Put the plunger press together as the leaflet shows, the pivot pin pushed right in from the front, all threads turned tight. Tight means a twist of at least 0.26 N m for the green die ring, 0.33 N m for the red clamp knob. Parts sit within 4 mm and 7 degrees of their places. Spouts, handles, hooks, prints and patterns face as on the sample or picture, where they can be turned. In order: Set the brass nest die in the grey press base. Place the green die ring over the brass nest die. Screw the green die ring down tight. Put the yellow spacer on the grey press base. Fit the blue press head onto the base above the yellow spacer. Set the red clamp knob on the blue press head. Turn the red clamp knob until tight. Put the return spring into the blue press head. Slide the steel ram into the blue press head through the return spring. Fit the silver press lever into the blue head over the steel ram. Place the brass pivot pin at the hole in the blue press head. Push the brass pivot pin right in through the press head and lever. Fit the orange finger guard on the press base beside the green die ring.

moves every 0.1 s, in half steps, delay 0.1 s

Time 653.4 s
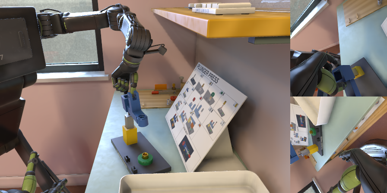C522 R432600374506483598544589513096t515488623i521606624m504606625r487607622l472604602e349580357 L482577439495596473548479415023t516479624i520427626m506455562r490457556l478458551e473511499

L496512501t504471491i500530489e502508493
L497516500t502472492i504528491e502512493
L497514503t498473492i505527492e501512496
L499506501t497474492e502504493
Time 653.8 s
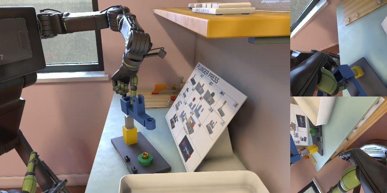C522 R432601374506483598544589513096t515488623i521606624m504606625r487607622l472604602e349580357 L481580439494596473548479415023t521480625i514428625m506455562r490457556l478458551e473512498

L497504503t497474493i505526493
hold
Lt497475493i503526492
hold
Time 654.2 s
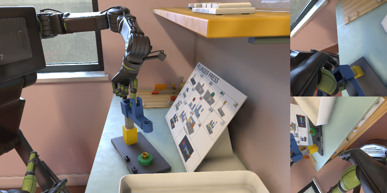C522 R432600374506483598544589513096t515488623i521606624m504606625r487607622l472604602e349580357 L481582439494596473548479415024t518480625i516427626m506455562r490457556l478458551e473512498

hold
L499498501497504503500
L497502500497506506500
L497504500
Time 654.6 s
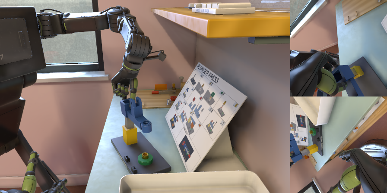C522 R432600374506483598544589513096t515488623i521606624m504606625r487607622l472604602e349580357 L481582439493596472547479415024t517480624i515427625m506455562r490457556l478458551e473512498

L499502501
L499502501
L499502501
L499500501
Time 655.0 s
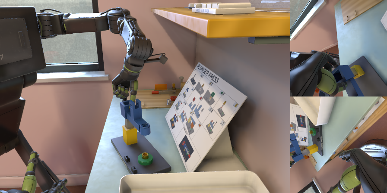C522 R432600374506483598544589513096t515488623i521606624m504606625r487607622l472604602e349580357 L481584439491596472546479414024t517480624i515427625m506455562r490457556l478458551e473514498

hold
hold
L500502506496500499500
L501506507494500497500t498475493
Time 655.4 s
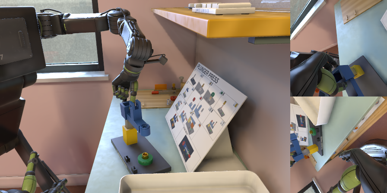C522 R432600374506483598544589513096t515488623i521606624m504606625r487607622l472604602e349580357 L481584439491596472546479414024t517480624i515427625m506455562r490457556l478458551e473514497

L500512506
L500514503
L500518503
L499522501499502499500
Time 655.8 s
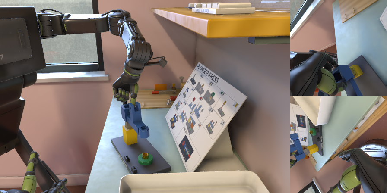C522 R432600374506483598544589513096t515488623i521606624m504606625r487607622l472604602e349580357 L481587439492595471546477414024t516480624i515427625m506455562r490457556l478458551e473516499

L499524501
L499524501497502500500
L497520503
L497516503e500524497
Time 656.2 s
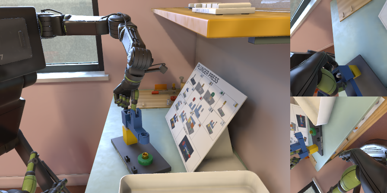C522 R432600374506483598544589513096t515488623i521606624m504606625r487607622l472604602e349580357 L481593439491595470545477414024t516480624i515427625m506455562r490457556l478458551e473519498

Le497522497
hold
hold
L499498501500502500500t499481496i503519496
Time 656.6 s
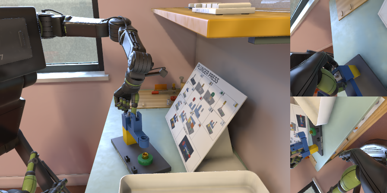C522 R432600374506483598544589513096t515488623i521606624m504606625r487607622l472604602e349580357 L481595439491595470545477414024t516480624i515428625m506455562r490457556l478458551e473522498

Lt500494499i501507499
Lt500501500i500499500
Lt500503500i500497500
Lt500504500i500495500
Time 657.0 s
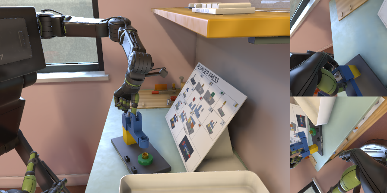C522 R432600374506483598544589513096t515488623i521606624m504606625r487607622l472604602e349580357 L481595439490595471545478413026t517482625i515427626m506455562r490457556l478458551e473522497

Lt499508500i500491500m500501505r500500503l500501504
Lt499506500i500494500m500502507r500501504l500501503
Lt499503500m500502508r500502507l501502506
L497496503t499499500m500500506r500501504l500501503
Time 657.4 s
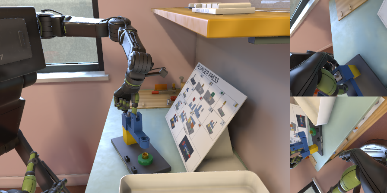C522 R432600374506483598544589513096t515488623i521606624m504606625r487607622l472604602e349580357 L481595439491595470545477413036t516489625i515418626m506456566r490458559l478459553e473522498

L500484503m500500505r500499503l500500503
L506468506500498500500r500500502l500500502
L508460511501492499500m500500502r500500502
L511460520501486499500
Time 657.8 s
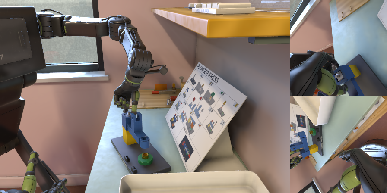C522 R432600374506483598544589513096t515488623i521606624m504606625r487607622l472604602e349580357 L482592439491595470545477414035t515488625i515418626m506457573r490458563l478460557e473520498

L517470529501476499500r500500502l501500501
L518480536503468500500r500501501
L518486541503464500500r500501501
L518490541503462500500l500500501
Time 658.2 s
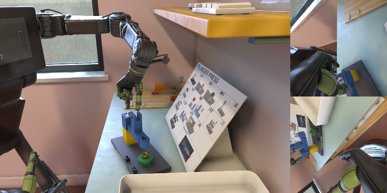C522 R432600374506483598544589513096t515488623i521606624m504606625r487607622l472604602e349580357 L486586445497596471559478422035t515488625i515418626m506457574r490459565l479461559e473518504

L518492541504462501500
L518494541504462501500
L519494540503464500500
L519494540503464500500e495494532
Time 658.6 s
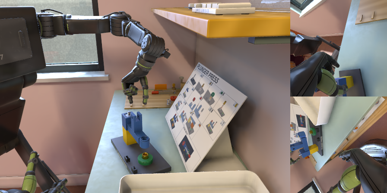C522 R432600374506483598544589513096t515488623i521606624m504606625r487607622l472604602e349580357 L490585454504597474579481441035t515488625i515418626m506457574r490460566l478461560e472518513

L518496541504464501500e494494531
L518496541504462501500e492498532
L518498541501462501500e494502531
L519500540501464501500
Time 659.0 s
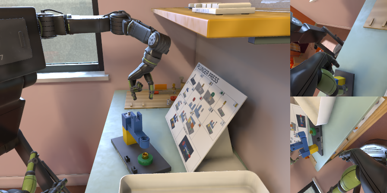C522 R432600374506483598544589513096t515488623i521606624m504606625r487607622l472604602e349580356 L495584462510597479592483465035t515488625i515418626m506457574r490460566l478461560e471517520

L518500541503464503500
L518498541504464501500
L519498540503464500500
L518500538501464501500
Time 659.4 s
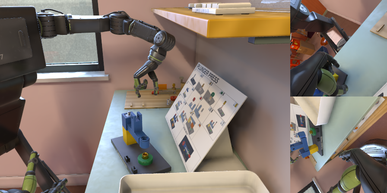C522 R432600375506483598544589513096t515488623i521606624m504606625r487607622l472604602e349580357 L499584471514598485598485491035t515488625i515418626m506457574r490460566l478461560e469518527

L516502540501462504500
L518502541503462503500
L519502540501464501500e491496522
L518502538501464501500
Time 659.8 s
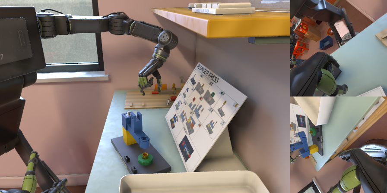C522 R432600375506483598544589513096t515488623i521606624m504606625r487607622l472604602e349580357 L504585480515598491597487518035t515488625i515418626m506457574r490460566l478461560e467519533

L519500540501464501500
L519502540501464504500
L518504538501464504500
L518504538500462503500
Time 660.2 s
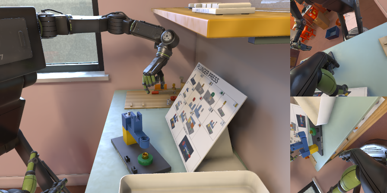C522 R432600375506483598544589513096t515488623i521606624m504606625r487607622l472604602e349580357 L508586489515599496589488544035t515488625i515418626m506457574r490460566l478461560e465519538

L518502538500462503500
L518504541500464503500
L518504538500464503500
L519504540500464503500
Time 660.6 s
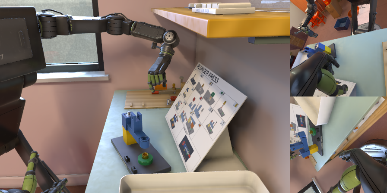C522 R432600375506483598544589513096t515488623i521606624m504606625r487607622l472604602e349580357 L513587497513599500574491567035t515488625i515418626m506457574r490460566l478461560e462520542

L518506538500464503500e494500511
L518506538500464503500e490500513
L519506540500462500500e490502515
L518506538499462501500
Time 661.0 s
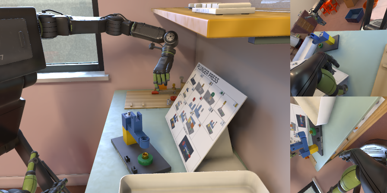C522 R432600375506483598544589513096t515488623i521606624m504606625r487607622l472604602e349580356 L517589506509600503553492585035t515488625i515418626m506457574r490460566l478461560e461521545

L516508540499464501500
L518508538499464501500
L518508538499464501500
L518510538497464503500
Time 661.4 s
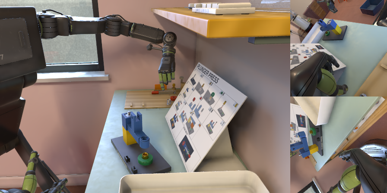C522 R432600375506483598544589513096t515488623i521606624m504606625r487607622l472604602e349580357 L522591515507600505527494596035t515488625i515418626m506457574r490460566l478461560e458522548

L518510538497464503500
L516510537499464501500
L516510537499462501500
L516512537499462501500
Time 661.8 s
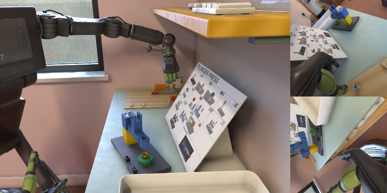C522 R432600375506483598544589513096t515488623i521606624m504606625r487607622l472604602e349580357 L526594523503600504500496600035t515488625i515418626m506457574r490460566l478461560e457524550

L518514538497464500500
L516514534497466500500
L508508520500478500500
hold
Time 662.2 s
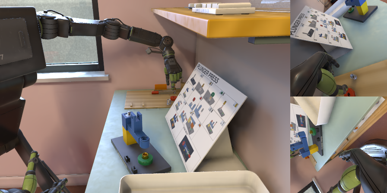C522 R432600375506483598544589513096t515488623i521606624m504606625r487607622l472604602e349580357 L530598531500600503473497596035t515488625i515418626m506457574r490460566l478461560e456526551

hold
hold
hold
hold
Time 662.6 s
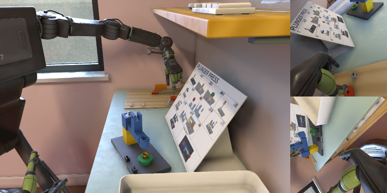C522 R432600375506483598544589513096t515488623i521606624m504606625r487607622l472604602e349580356 L531598532500600504469497595035t515488625i515418626m506457574r490460566l478461560e455526552

L497496497
L496496496
Le506492497
hold
hold
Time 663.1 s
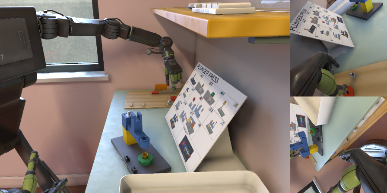C522 R432600375506483598544589513096t515488623i521606624m504606625r487607622l472604602e349580356 L530598532500600504470497595035t515488625i515418626m506457574r490460566l478461560e455525552

L505506514497484500500
L512516530497470500500
L515522536497464500500
L515522533497462500500
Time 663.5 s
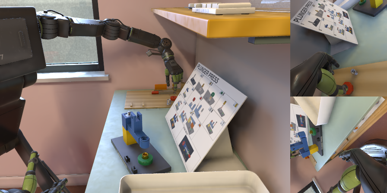C522 R432600375506483598544589513096t515488623i521606624m504606625r487607622l472604602e349580356 L532601536499600502456498590035t515488625i515418626m506457574r490460566l478461560e455526552

L512524527497464500500
L510524524497468500500e493522501
L505522517497476500500e496522499
L501518510499484499500e497514500
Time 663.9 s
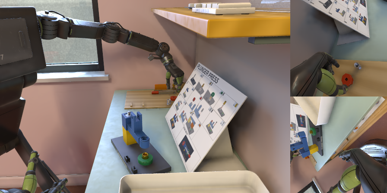C522 R432600375506483598544589513096t515488623i521606624m504606625r487607622l472604602e349580357 L535607542498600499435499576035t515488625i515418626m506457574r490460566l478461560e454530552

L500508503e497508500
hold
hold
L497496500500498500500
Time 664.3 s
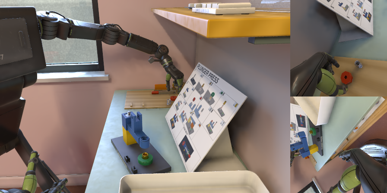C522 R432600375506483598544589513096t515488623i521606624m504606625r487607622l472604602e349580356 L536609543499600499431500573035t515488625i515418626m506457574r490460566l478461560e454532552

hold
hold
L499506499
L499518499500502500500
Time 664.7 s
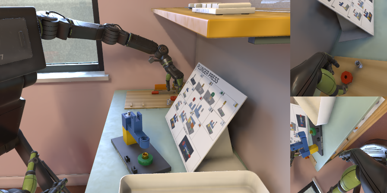C522 R432600375506483598544589513096t515488623i521606624m504606625r487607622l472604602e349580356 L536609543499600499430500572035t515488625i515418626m506457574r490460566l478461560e453532552

L497532497
L499540499
L499534499
L497524500
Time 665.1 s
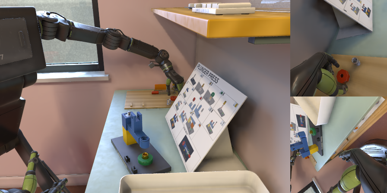C522 R432600375506483598544589513096t515488623i521606624m504606625r487607622l472604602e349580356 L536617543499600499431500573035t515488625i515418626m506457574r490460566l478461560e456538547

L497510500501500499500
hold
L496496499
Lt500496500i500505500
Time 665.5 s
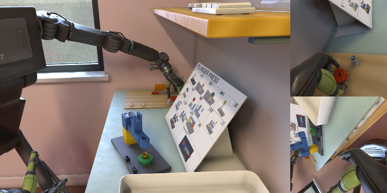C522 R432600375506483598544589513096t515488623i521606624m504606625r487607622l472604602e349580357 L536619543499600499431500573035t515488625i515418626m506457574r490460566l478461560e457541544

hold
Lt500496500i500505500
Lt500496500i500505500
Lt500496500i500505500
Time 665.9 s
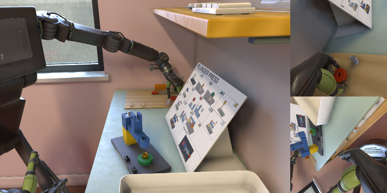C522 R432600375506483598544589513096t515488623i521606624m504606625r487607622l472604602e349580357 L536619543499600499431500573029t515484625i515423626m506457574r490460566l478461560e457541544

Lt500496500i500506500
Lt500495500i500506500
Lt500495500i500506500
Lt500496499i500504499
Lt500489497i501511497m500500498r500500498l501500498
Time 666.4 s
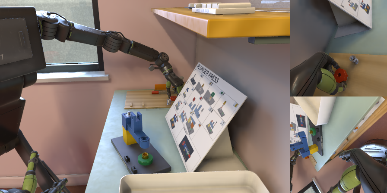C522 R432600375506483598544589513096t515488623i521606624m504606625r487607622l472604602e349580357 L536619543499600499431500572022t515480625i515429626m507457574r490460566l478461560e457541544

Lt501481495i502518494m500500497r500500497
Lt502479495i503520494m500500497l501500497
Lt502479495m500500497r500500497
Lm500500497r500500497l500500498
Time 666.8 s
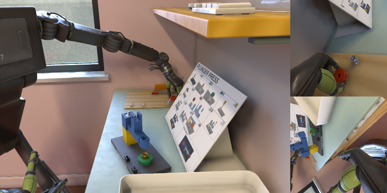C522 R432600375506483598544589513096t515488623i521606624m504606625r487607622l472604602e349580357 L536619543499600499431500572020t515479624i515431625m507457572r490460563l479461558e457541544

Lm500500497r500500497l500500498
Lm500500497r500500497l500500498
hold
L496492499m500500497r500499497l500499498
